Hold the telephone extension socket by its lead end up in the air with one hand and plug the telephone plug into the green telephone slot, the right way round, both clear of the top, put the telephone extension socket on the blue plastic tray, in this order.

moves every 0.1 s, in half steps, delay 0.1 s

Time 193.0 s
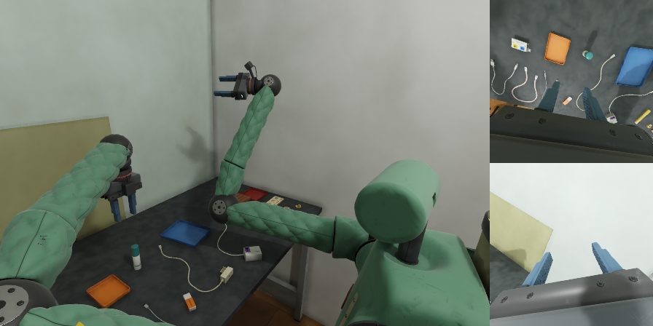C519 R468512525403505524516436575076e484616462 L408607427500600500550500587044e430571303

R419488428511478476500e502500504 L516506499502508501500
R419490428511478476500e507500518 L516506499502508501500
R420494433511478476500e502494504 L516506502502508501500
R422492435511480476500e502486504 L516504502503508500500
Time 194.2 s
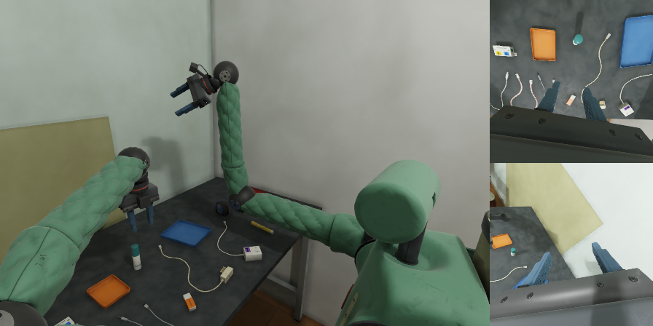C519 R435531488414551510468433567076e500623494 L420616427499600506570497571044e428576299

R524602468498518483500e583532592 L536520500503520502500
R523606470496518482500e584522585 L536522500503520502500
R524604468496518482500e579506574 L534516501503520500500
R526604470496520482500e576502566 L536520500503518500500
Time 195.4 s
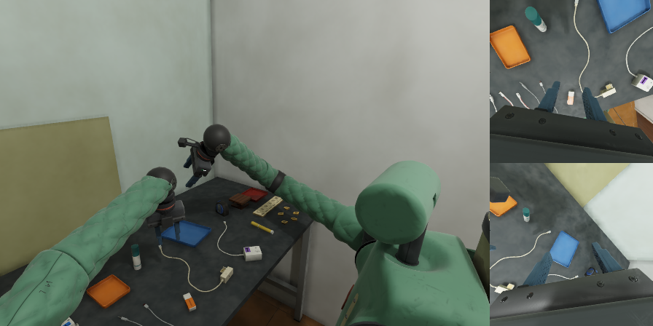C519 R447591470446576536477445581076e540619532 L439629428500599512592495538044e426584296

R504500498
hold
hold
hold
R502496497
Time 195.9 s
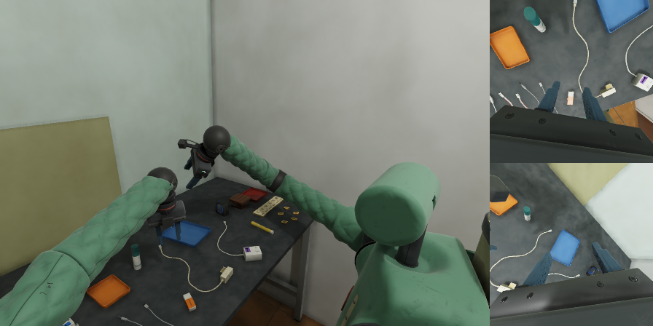C519 R447591470446576536478446581076e541619532 L440629428500599513592495538044e426585296

R504494495 L502496497
hold
hold
hold
R512512497498502496500e508500506 L510502500503506500500
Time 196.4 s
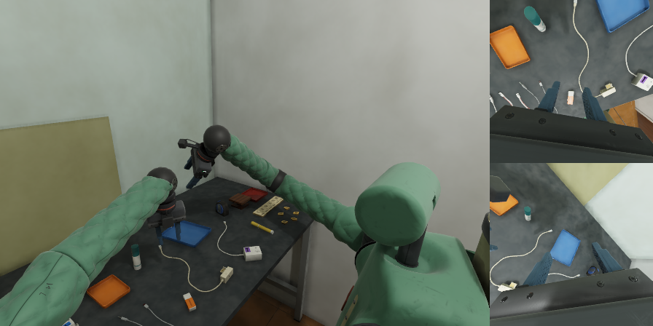C519 R447591470446576536477446581076e541618532 L440629427500599513592495538044e426585296

R526528495495504491500e522498514 L521508499504512501500
R543546493488508486500e532492517 L532516497507518500500
R555562492485510481500e540496521 L540526498509524502500
R561570489484510478500e553482526 L546528500512528501500
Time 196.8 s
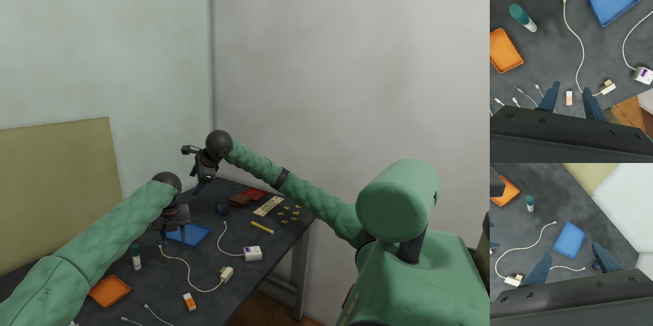C519 R454599469454582533477453585076e545617534 L445632427501599516596494528044e425586294

R567574488483510477500e564468529 L548528499512528501500
R570576488482510474500e568462530 L552530497512530501500
R573576488482510474500e567458524 L554532499512530501500
R571580487484510472500e564454519 L554534499510530500500
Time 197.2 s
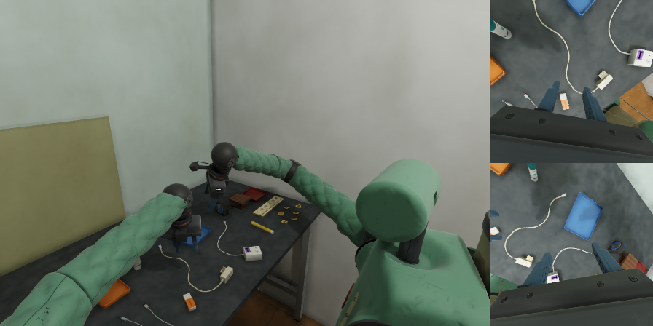C519 R468616467472592526477467592076e558609540 L455639427504597524600494506044e424592292

R568578487485508471500e556452513 L554532499510530500500
R568576487486508469500e545460510 L554530499512530501500
R571578487486508469500e534488508 L555534497512530501500
R568576487488508470500 L552532497512530501500
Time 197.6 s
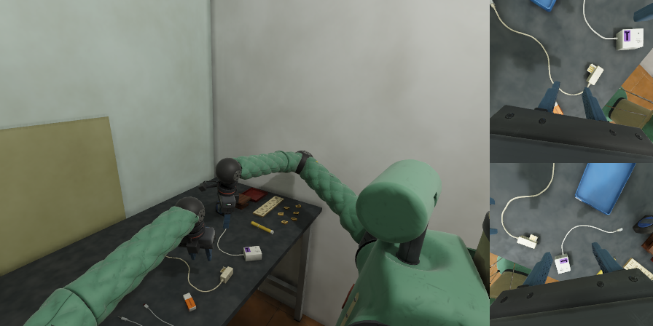C519 R483634464494598517478482596076e571599544 L467646427509595530598496483044e423599292

R565574487488506473500 L551532499510530500500
R564572486488506473500 L551530499510528500500
R558562487490506474500 L547526498510524500500
R547548488493506480500 L537520498507520500500
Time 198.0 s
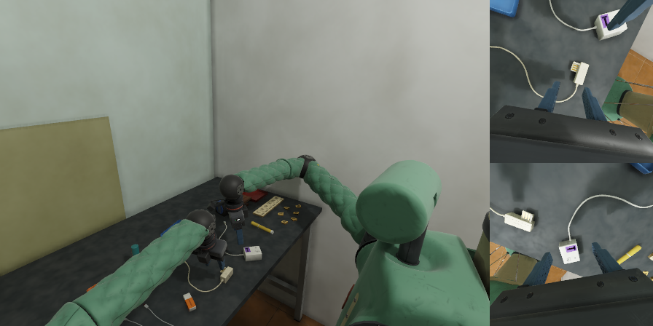C519 R496650462514599508480495598076e576605546 L477654428516593534593498462044e421606292

R533532493495504486500 L526514495504514501500
R518516496496502492500 L515506497504508501500
Le500504500
hold
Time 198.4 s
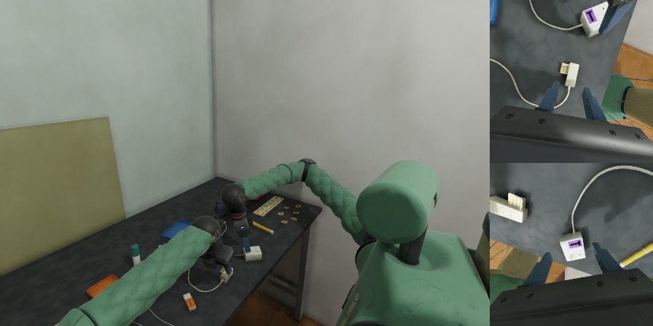C519 R502656461523597504482500598076e578610547 L482657428518591536589500454044e421610293

R500496497 L500496497
hold
hold
R504518498 L503516502
R508538499e500516500 L506536505501500498500
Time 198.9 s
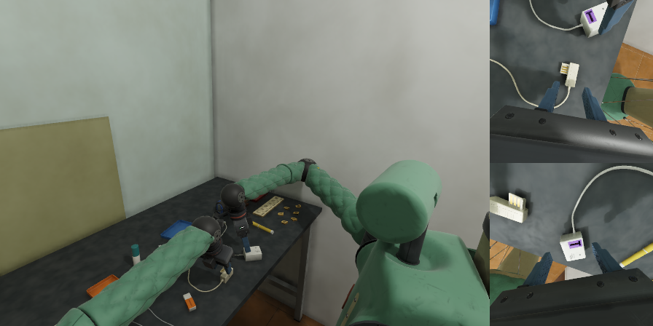C519 R502656461523597504482500598076e578610547 L482657428518591536589500454044e421609293

R509546502501500498500 L506546505
R507540500 L506542505
R505534496 L505534504
R505528496 L505528504
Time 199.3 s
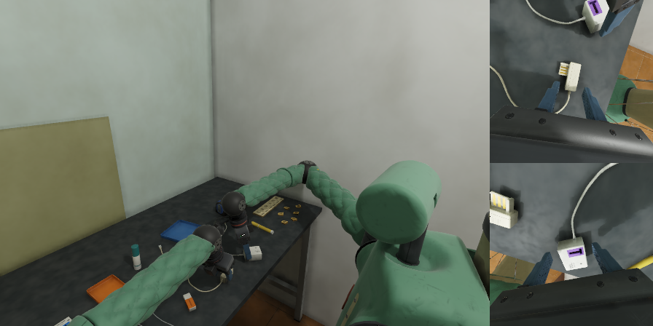C519 R503665462524597504482500598076e579613548 L483665429519591537589500454044e420615295

R502516497 L503516500
R501504498 L501504498
hold
hold
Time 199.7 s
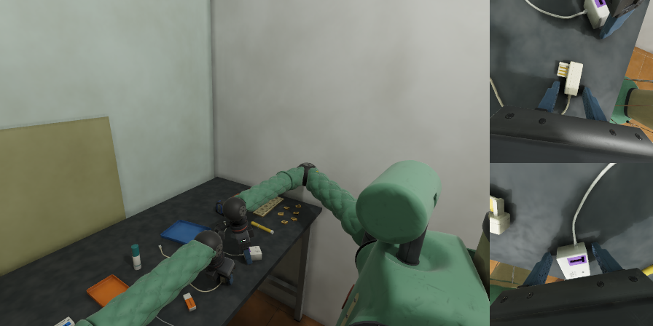C519 R504670461524597504482500598076e579616548 L483670430519591537589500454044e420618296

R501496498500500500460 L501496498500500500460
R501496498500500500460 L501498498500500500460
R500496497500500500460 L501498498500500500460
R500496497500500500460 L500498497500500500466
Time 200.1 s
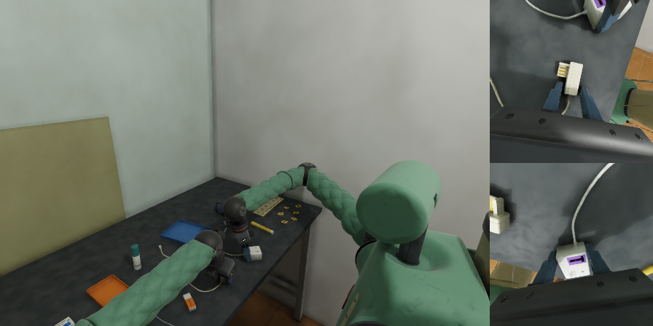C519 R504670462524597504482500598050e580616548 L483670430519591536589500454023e420617296

R500498497500500500490
R501498498500500500490
R501498498500500500490
hold
L501496498
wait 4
R501482496 L501484498e500492503
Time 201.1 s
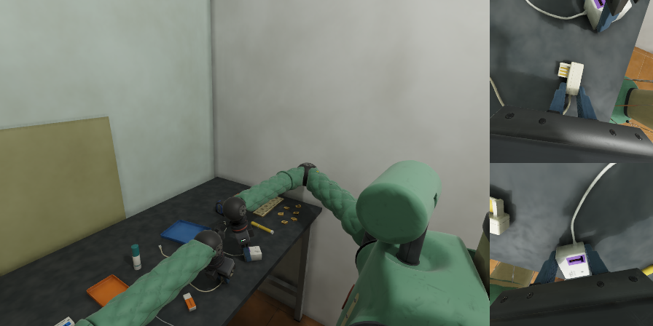C519 R504670462524597504482500598050e580616548 L483670430519591536589500454021e420617296

R500468497502502501500 L501468498e500484500
R494458501502506501500 L506458502502496501500e501478506
R486458505500512500500 L511460506500492500500
R471464511498522499500 L517466513500488500500
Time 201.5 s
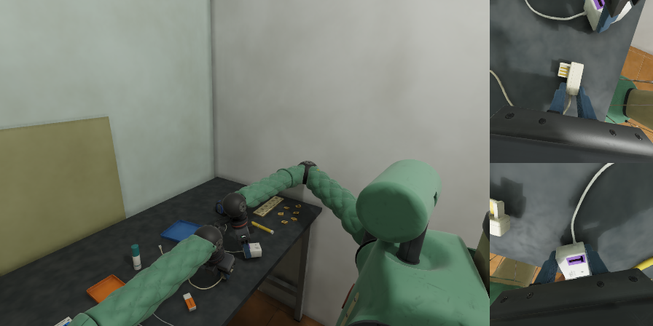C519 R503665462524597504484500599050e580613548 L484664430518591537589500455021e420613296

R459474517500530500500 L521474519500484500500
R453482519501536498500 L526484522500480500500
R450484519501538498500 L529486522501478498500
R450486519500538500500e479496494 L529486522503480500500
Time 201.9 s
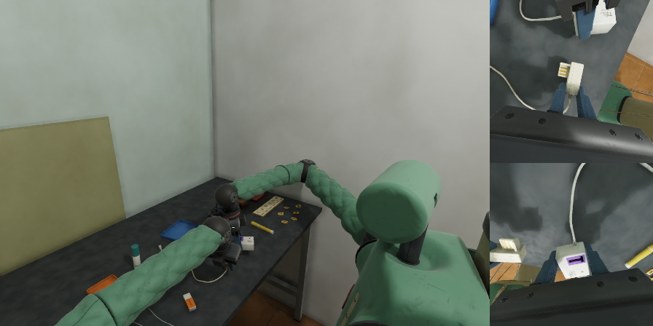C519 R495659465525597499505500600050e578611547 L488659434514591538594500466021e420609303

R450488519502538501500e485492496 L529486522500480500500
R450486519502538501500 L530488523500478500500
R453486519502538501500 L526488525500478500500
R455484516502538501500 L520484526500480500500
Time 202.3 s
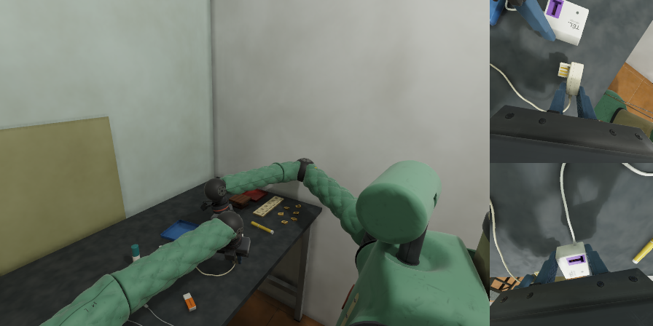C519 R486657469524597493530500595050e575609546 L493657439509591540598500479021e421605313

R459488514500538500500 L515486529500480500500e505484546
R467488510500538500500 L507488533503478500500e507486546
R475488506500538500500 L502486537502478501500
R479488504502538501500 L495486539500480500500
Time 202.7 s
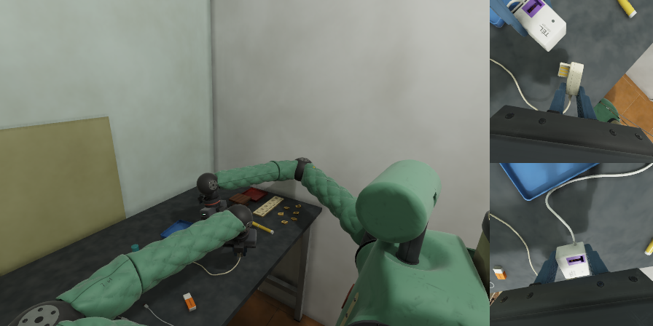C519 R475655474521597486559499581050e572608545 L497655447502591541600499497021e422600323

R479488501502538501500 L493486542500480500500
R479488501500538500500 L494486541501478498500
R480488503500538500500 L494486541500478500500
R480486503500538500500 L493486542500478500500
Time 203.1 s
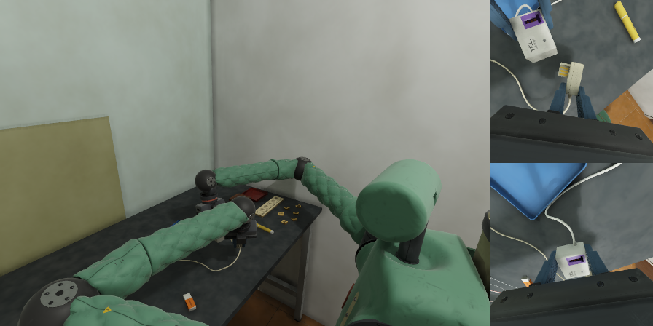C519 R471653475516597481579499561050e572607545 L495652456496591541599499513021e424597332

R480488503500536500500 L492486540502480501500
R483490502500532500500e494498498 L486486532502484501500
R487490500500524500500e494496498 L479488524500488500500
R493492500500514503500e494502498 L476492514500492500500
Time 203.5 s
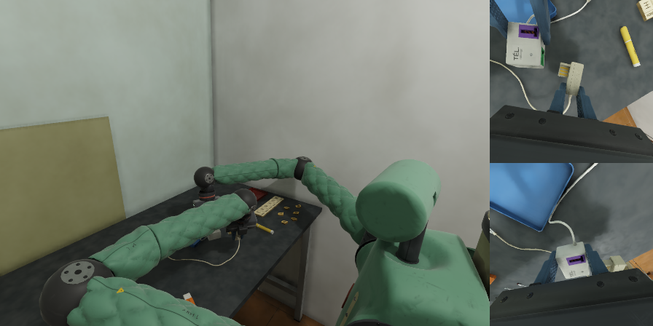C519 R466651476511597477592499538050e573606545 L493650465489591540596499527021e426595341

R497494498502506501500e496502499 L478496506
R501496498500504500500 L487498500
hold
R501496498
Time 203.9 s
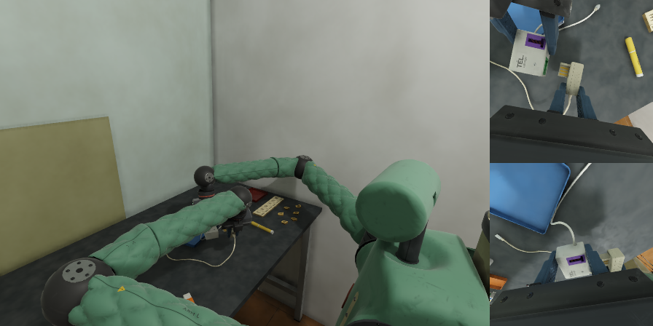C519 R465650476508597477595499531050e573605545 L488650467488591539595499531021e426595341

hold
hold
hold
hold
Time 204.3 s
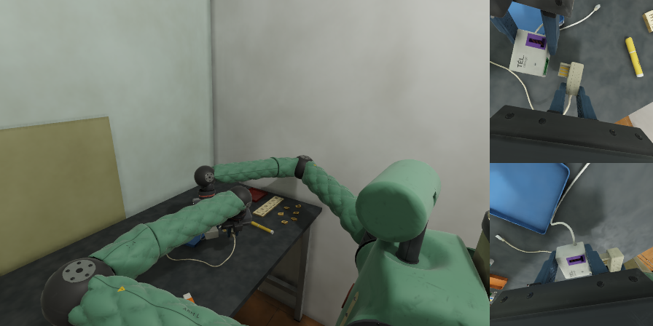C519 R465650476508597476595499531050e573605545 L488650467488591539595499531021e426595341

hold
hold
hold
hold
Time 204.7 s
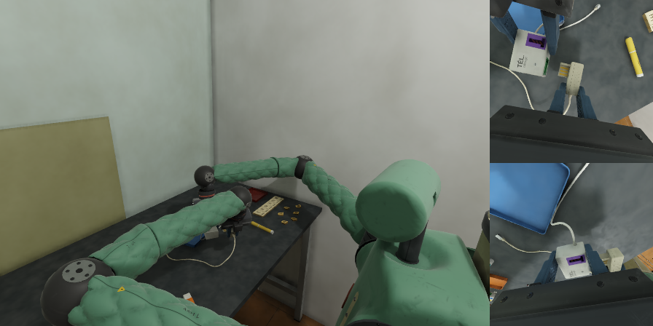C519 R465650476508597476595499531050e573605545 L488650467488591539595499531021e426595341

hold
hold
hold
hold
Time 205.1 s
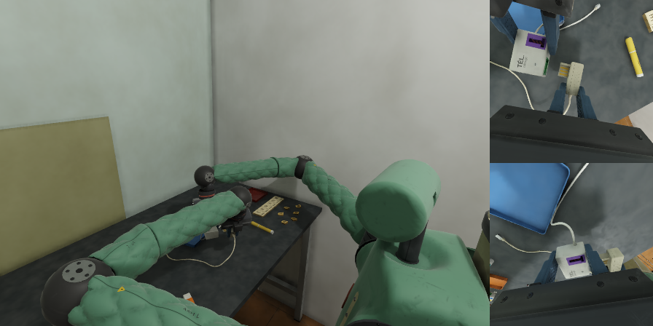C519 R465650476508597476595499531050e573605545 L488650467488591539595499531021e426595341

hold
hold
hold
hold
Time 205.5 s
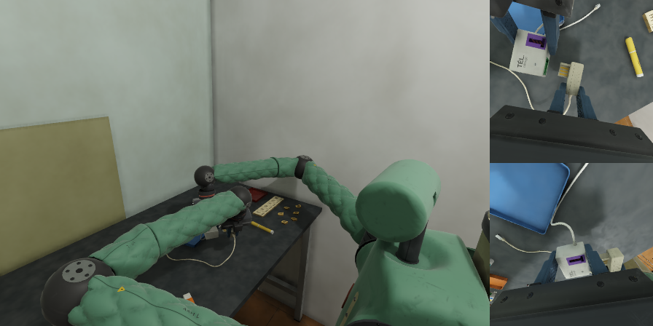C519 R465650476508597476595499531050e573605545 L488650467488591539595499531021e426595341

hold
L489496494500498500500
L480494490
L480494490500498500500e495502484
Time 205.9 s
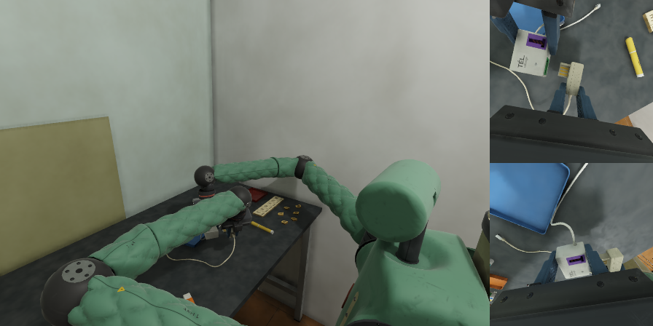C519 R465650476508597476595499531049e573605545 L488650467488591539595499531021e426595340

L485496493
L488496493
L489498494
L488498493
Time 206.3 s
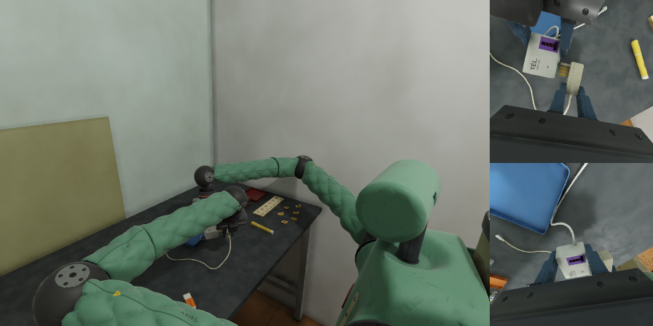C519 R465650476508597476595499531049e573605545 L484649466487591539595499532021e425594337

L488498493
L486496492
L486496492500498503500
L483496492
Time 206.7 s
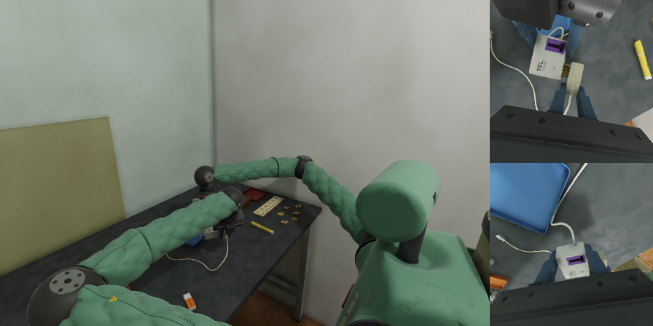C519 R465650476508597476595500530049e573605545 L481650465488591539595499531021e425595335

L483496492499496504500
L479496491
L476496492
L479496491
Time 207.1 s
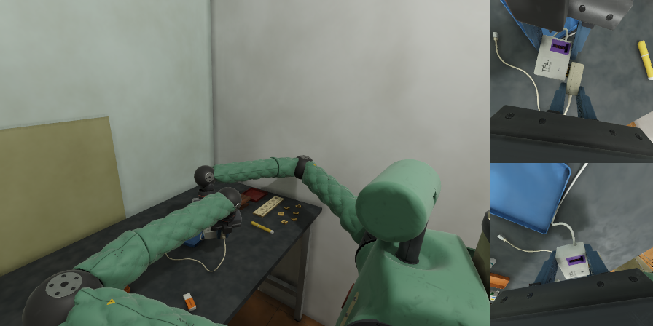C519 R465650476507597476596500529050e573605545 L479650464487591539595500531021e424595333

hold
L498496499499494502500
L509496502500496500500
L513496503501498498500
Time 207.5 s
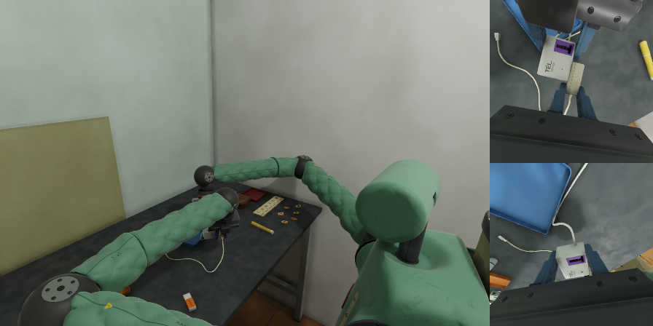C519 R464650476507597476596500529050e573605545 L478650463487591539595500531021e424595332

L513496503
hold
hold
hold
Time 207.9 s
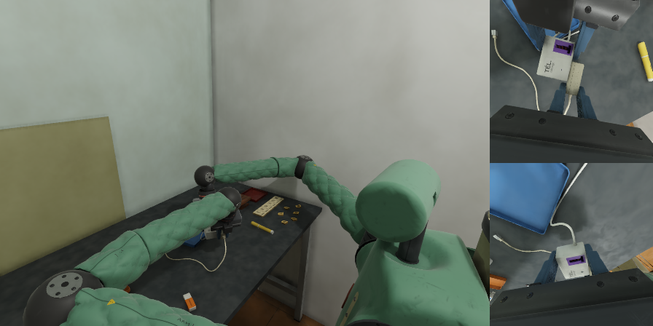C519 R466650476509597477595499532049e573605545 L479650464487591538594500533021e424595334

L506496499501502498517
hold
hold
hold
